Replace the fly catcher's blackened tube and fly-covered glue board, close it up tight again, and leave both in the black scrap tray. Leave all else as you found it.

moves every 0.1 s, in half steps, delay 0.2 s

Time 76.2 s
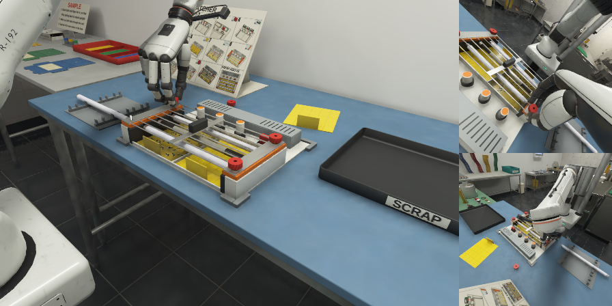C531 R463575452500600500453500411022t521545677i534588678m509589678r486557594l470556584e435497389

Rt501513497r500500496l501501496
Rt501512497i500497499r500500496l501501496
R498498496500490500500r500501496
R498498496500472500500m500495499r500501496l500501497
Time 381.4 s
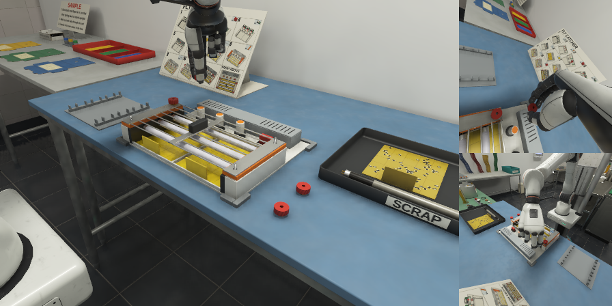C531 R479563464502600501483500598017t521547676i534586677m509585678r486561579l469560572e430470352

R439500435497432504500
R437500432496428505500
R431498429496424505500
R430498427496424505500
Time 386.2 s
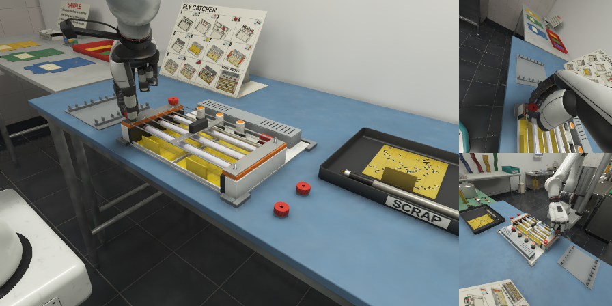C531 R442575426499600499468501595017t522548676i534586677m509585677r486561579l469560572e408462323

R503502496501540497500
R503502496501536497500
R503502496500532496500
R503502496498528496500
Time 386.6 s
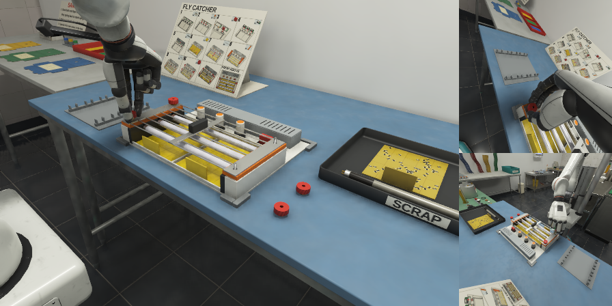C531 R442575426499600500503500600017t522548676i534587677m509584677r486561579l469560572e403462314

R503502496499526498500
R503502496499524498500
R503502496499522498500
R504502498499522498500t499515495i497490497
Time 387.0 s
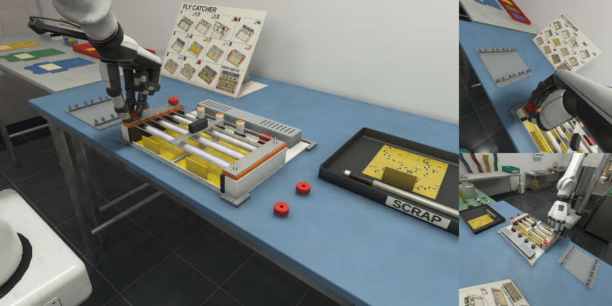C531 R442575425500600500525500597017t523548676i534587678m509584677r486561579l469560572e401463309

R504502498499522498500
R503502496499522498500
R504502495499524498500
R504502495499526498500
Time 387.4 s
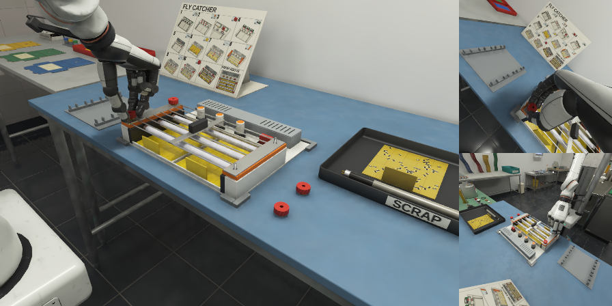C531 R441575426500600500541500591017t522547676i533587677m509584677r486561579l469560572e402463307

R504502495499528498500
R504502495497532499500
R504500495497540499500
R504500495499548498500
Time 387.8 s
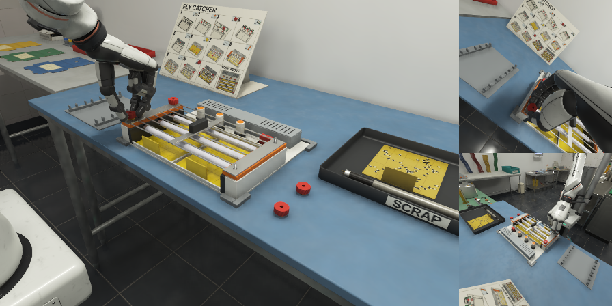C531 R441575425500600501559500581017t522547676i533587677m509584677r486561579l469560572e403463306

R505500497499562498500
R504500498496574497500
R504500498496586497500
R504500498497592499500
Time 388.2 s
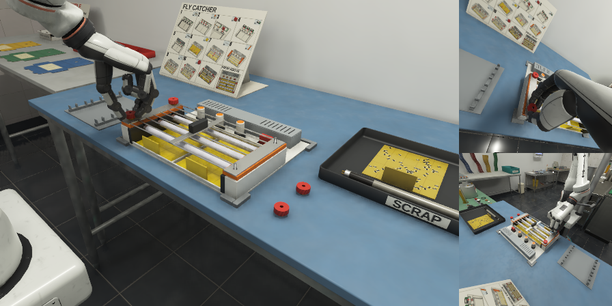C531 R441575425499600501586500551017t522546676i533586677m509583677r486561579l469560572e406463311

R504500498497596499500t499518495m500495498
R504500498497596499500
R504500498497598499500
R501500497496598500500t502519495i499493498
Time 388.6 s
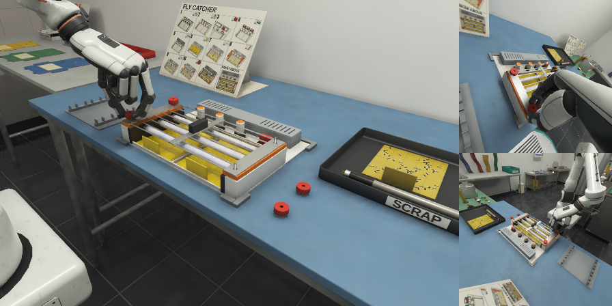C531 R441575426500600501599501483017t520546676i533585677m509583677r486561579l469560572e408462331

R502500499496598500500
R502500499498600501500
R502500499498600501500
R502500499498596501500
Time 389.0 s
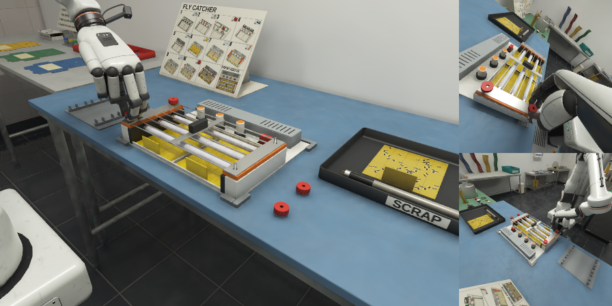C531 R441575426500600501561500421017t519546676i533585677m509584678r486561579l469560572e409467353

R502500499499598503500
R504500498501598502500t504517495m499493497
R504500498501594502500
R502500499501586502500
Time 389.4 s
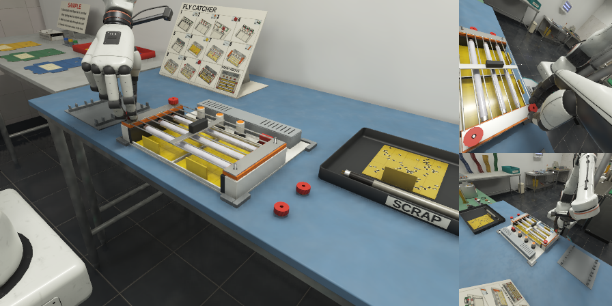C531 R441575426500600500491500400017t519547676i534585678m509585678r486561579l469560572e416473365

R502500499501564502500
R502500499501542502500
R502498499501518502500
hold
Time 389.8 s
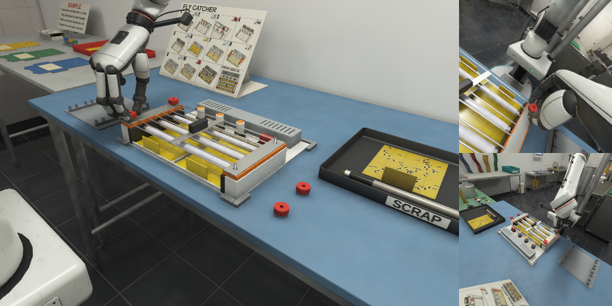C531 R441575426501600500439500421016t520548676i534586678m508585678r486561579l469560572e423475366

R502500499503500501500t504516495i498491497m500492497
hold
hold
Rt503512497i498492498m500494498
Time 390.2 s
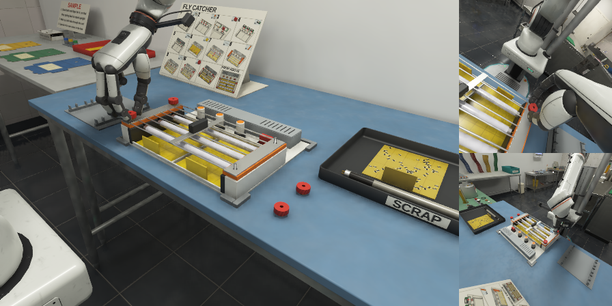C531 R441575426500600500436500424016t520548676i534586678m509585678r486561579l469560572e424474365

Rt501504499i499497499m500498499
Rt500499500i500501500m500501500
R501500497500498500500t500499500i500501500m500501500
R501498497500482500500t500498500i500501500m500502500
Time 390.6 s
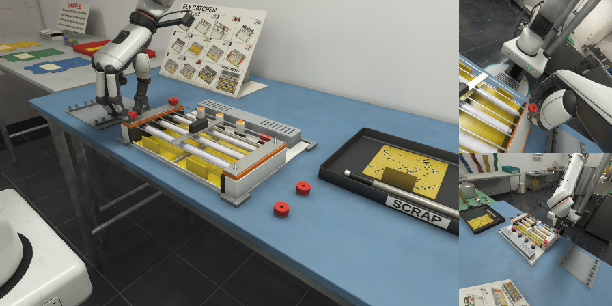C531 R441575427500600500436500423018t521547676i534587678m509586678r486561579l469560572e424474365

R501498497500462500500t500498500i500502500m500502500
R503496496500434500500t500494500i500506500m500507500r500499502l500499502
R503494496500412500500t500493500i500506500m500509500
R498492496500402500500t501495500i500504500r500497508l501497507
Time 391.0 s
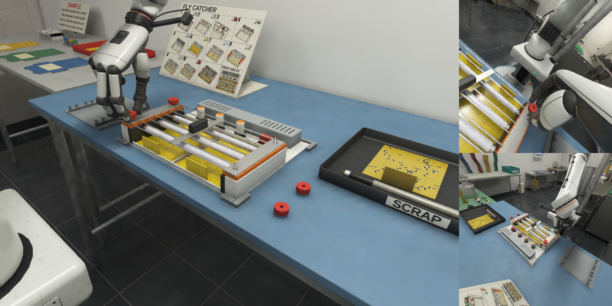C531 R441575426499600500453500412023t520545676i534590678m508589678r486561579l469560572e423475366

R498494496499400498500m500502500r500498505l501498504
R499494498499400498500r500496506l501498507
R499496498499400498500r500497505l501499506
R498496496499398498500
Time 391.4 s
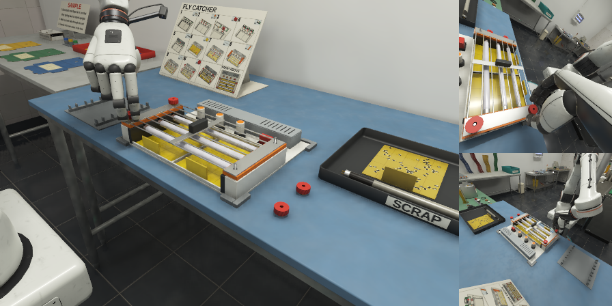C531 R442574426499600501525501403035t521539676i534595678m508596678r486558586l469557578e415472363

R498496496501400497500r500500503
R498496496502402499500r500501502l500500501
R500498496502402499500
R500498496502400499500r500501502
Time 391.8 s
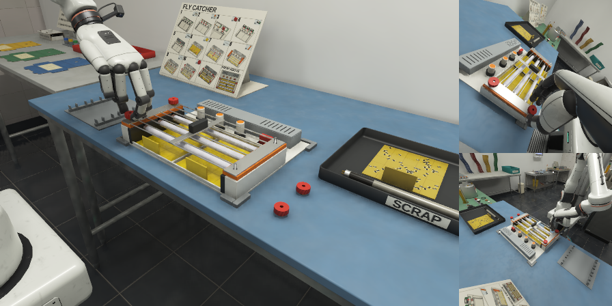C531 R441574426499600499585500448035t521539676i534595678m508595678r486555592l470556584e409466349

R498498496500398500500
R500496496501402502500r500501501
R500498496504404503500
R500498496505416502500
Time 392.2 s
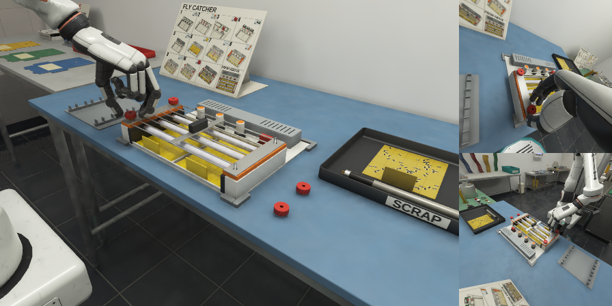C531 R441574426500600498598501522035t521539676i534595678m508595678r486557594l469555584e408462326

R500498496503430501500
R500496496503444501500
R501496497504454503500
R502496499504462503500
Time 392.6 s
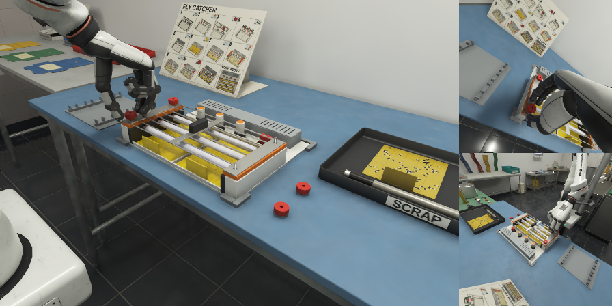C531 R441574425501600498568501574035t521539676i534595678m508595678r486557594l469556584e406463309

R502498499504468503500
R502498499503472501500
R502498499503474501500
R502498499501476502500
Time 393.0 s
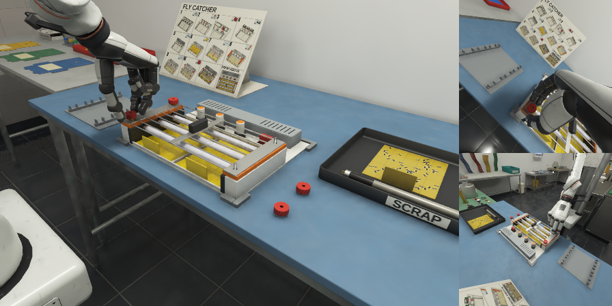C531 R441574425501600499544501590035t521539676i534595678m508595678r486557594l469556584e403463306

R502500499501476502500
R502500499501474502500
R502500499501472502500
R502498499501468502500
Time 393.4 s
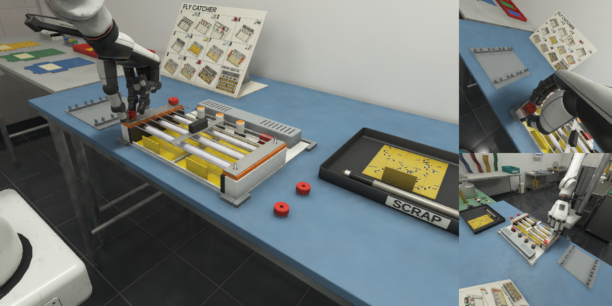C531 R441574425501600499525500597035t521539676i534595678m508595678r486557594l469556584e401463307

R499498498499466503500
R500498500499462503500
R502500499501454502500
R502500499501446502500
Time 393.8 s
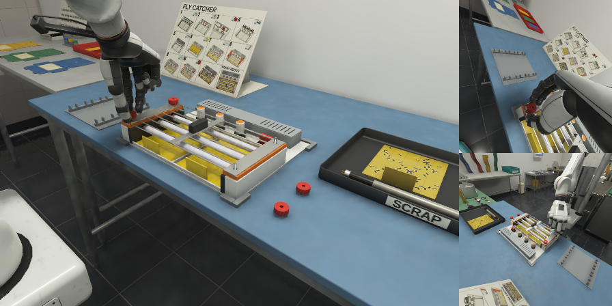C531 R441573425501600499501501600035t521539676i534595678m508595678r486557594l469555584e402463311

R502500499501438502500
R502500499499428503500
R502500499497420504500
R504502498497412504500
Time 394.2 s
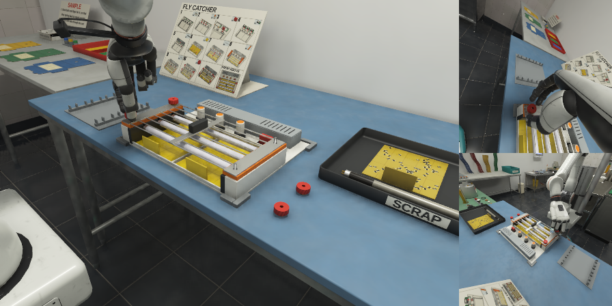C531 R441573426502600501458500591035t521539676i534595678m508595678r486557594l469555584e406462320

R504504498497406504500
R504506498496404502500
R502508499496408502500
R501506497495430503500
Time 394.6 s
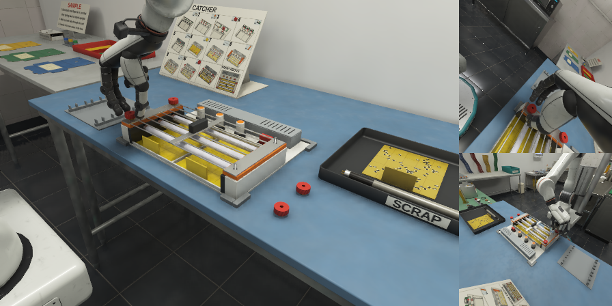C531 R442574426501600502410500544035t521539676i534595678m508595678r486557594l469556584e418463337

R501504497494454501500
R501502497496476500500
hold
hold
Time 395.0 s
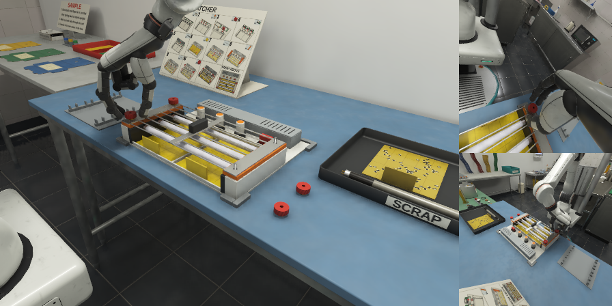C531 R442575426500600502400500498035t521539676i534595678m508595678r486557594l469555584e425468350

hold
Rt500503501i500495500m500495500
Rt500508501i500490500m500490500
Rt500501500i500499500m500499500
Rt500507498i499496499m500496499r500500498l501500499
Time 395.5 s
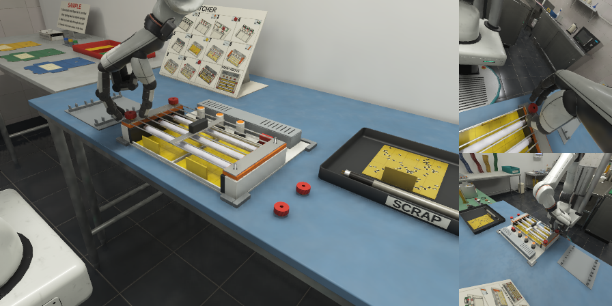C531 R442575426500600500400500497034t521539676i534594678m508594678r486557594l469555584e426469352

Rt501512497i499494498m500494498r500500496l501501496
Rt501516496i499491498m500491497r500500496
Rt501509498i500494499m500496499r500500496l501501496
Rt501507498i499495499r500500496l501501497
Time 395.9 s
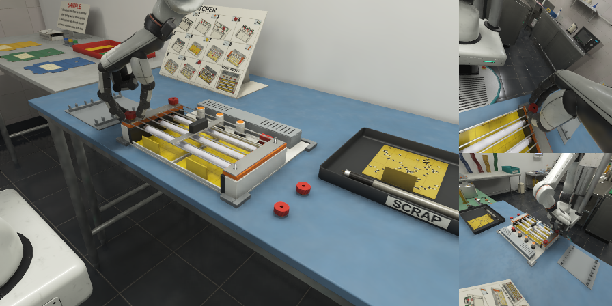C531 R442575426500600500400500497020t521547676i533588678m508588677r486557592l470556583e426469352

R499498498500506500500t501508498r500500496l501501497
R499498498500522500500t501509498m500495499r500501496l500501497
R501498497502544499500m500495498r499501496l500500497
R500500496502570499500t501510497i499494498r499501496l500501497
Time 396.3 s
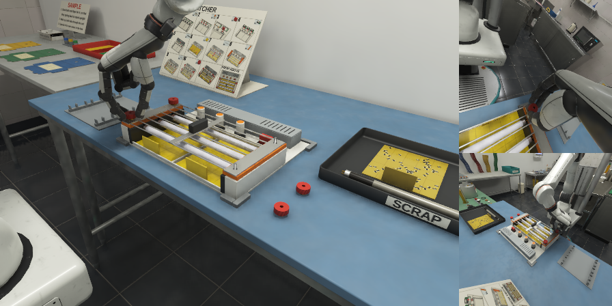C531 R442575426500600500400500499018t521547676i534586678m509587678r486557587l470557578e426468352

R498500496502586499500t501512497i499493498m500495498r499501496l500501497
R499498498502588499500t501513496m500494498
R499498498502586499500r500502498l500501498
R500500496503584496500
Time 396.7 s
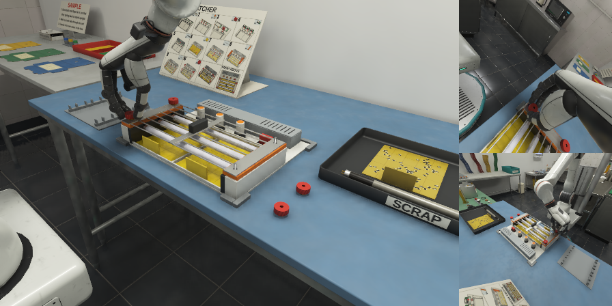C531 R442575426500600499411500545018t522547676i534586678m509586677r486558582l469559574e421465341

R500500496503578496500r500502499
R499500498503568496500
R499500498503560496500
R501500497503552496500
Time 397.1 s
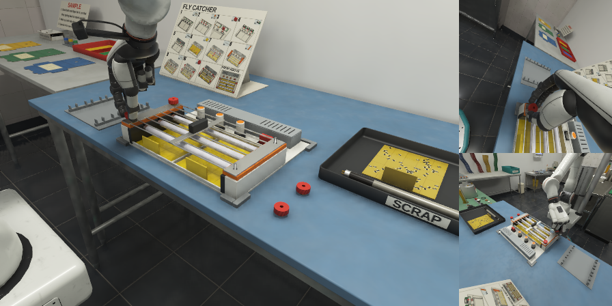C531 R442575425499600499455501589017t522548676i534586678m509586678r486560580l469560572e409462325

R501500497501544497500
R501500497501540497500
R502500499501534497500
R502500499501530497500
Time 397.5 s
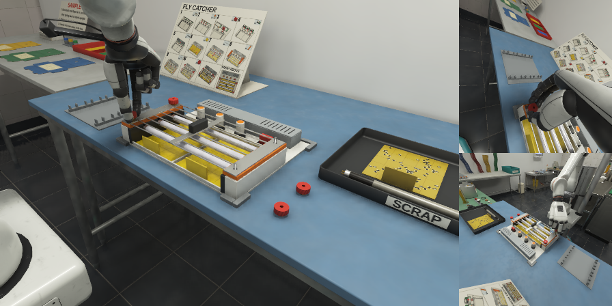C531 R441575425499600499494501600017t522548676i534586678m509586678r486560580l469560572e403462315

R502500499501528497500
R502500499499526498500
R502500499499524498500
R502500499499522498500
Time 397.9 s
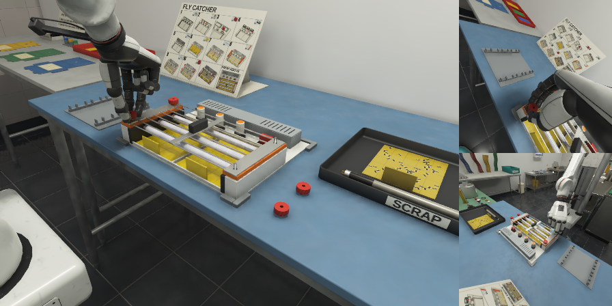C531 R441575426500600500519500598017t522547676i534586678m509586677r486560580l469560572e401463309

R502500499500522500500
R504500498500522500500
R504500498499522498500
R502500499499524498500
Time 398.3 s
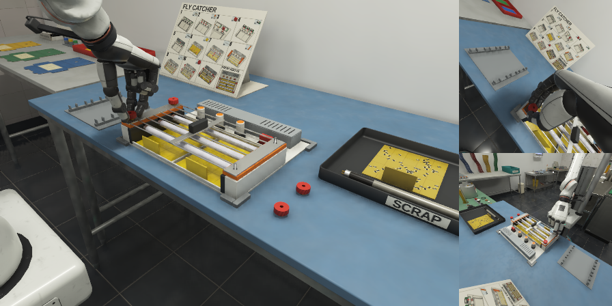C531 R441575426500600500536500593017t522547676i534586678m509586677r486560580l469560572e402463307

R502500499500526500500
R504500498500530500500
R504500498499536498500
R504500498499542498500
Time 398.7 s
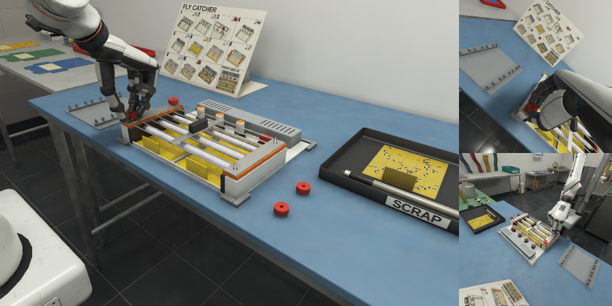C531 R441575426500600500552500585017t523547676i534586678m509586677r486560580l469560572e403463306

R504500500499552498500
R504500500497566499500
R504500500497578499500
R504500500499588498500
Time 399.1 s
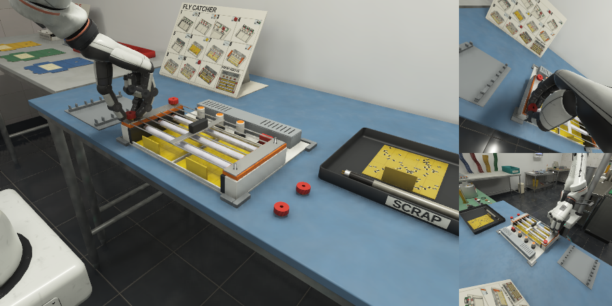C531 R441575426500600501576500565017t523547676i534586678m509585677r486560580l469560572e406463310

R504498500497594499500t499514496m500497498r499501499
R504498500497596499500
R504500500497598499500
R504500498496600502500
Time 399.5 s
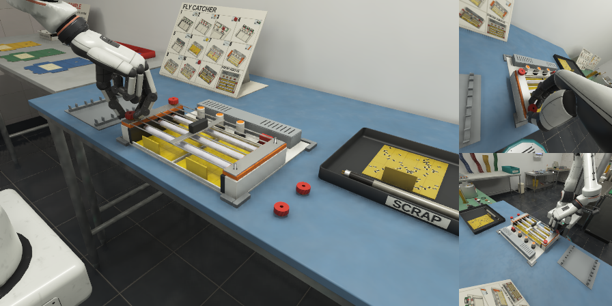C531 R441575426500600501600500505018t522545676i534585678m509584677r486560579l469560572e408462327

R504500498496598502500
R504500498498600501500
R504500498498598501500
R503500496499598503500t504516496i499497499m500496499
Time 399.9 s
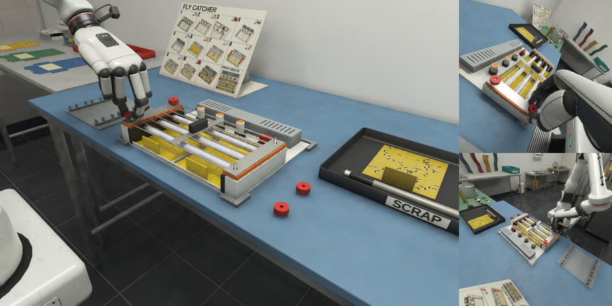C531 R441575426500600501577500436018t520545676i533584677m509585677r485561579l469560572e409466350

R503500496499598503500
R501500497499598503500
R503500496500596504500
R503500496502594504500
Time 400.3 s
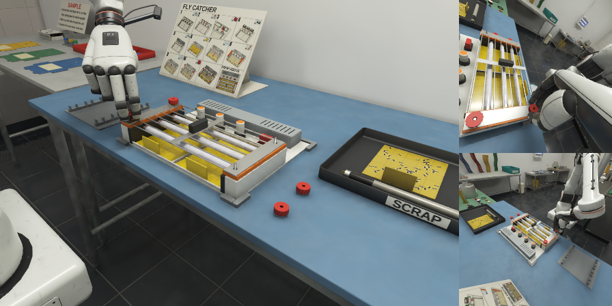C531 R441575426501600501513500401018t519546676i533585677m509586677r485561579l469560572e415472364

R503500496502580504500
R501500497502556504500t505514496i499494498
R501498497502534504500
hold
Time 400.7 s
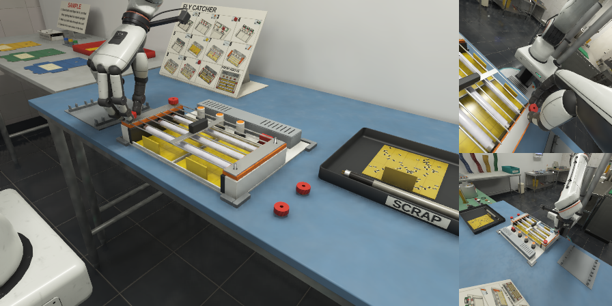C531 R442575426501600499448500415018t520547676i533585678m509587678r485561579l469560572e423475366

R501500497
R501500497503500501500
hold
hold
